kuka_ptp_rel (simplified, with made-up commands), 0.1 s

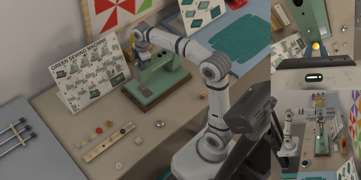R joints -6 13 90 0 78 112, 550 54 1030, 0 0 -100, -96 27 0, 26. Torso joints 342. Base. Camera -146 721 2079, 45 -41 -79, -67 -75 0

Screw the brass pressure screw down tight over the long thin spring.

GRIP(0.1)
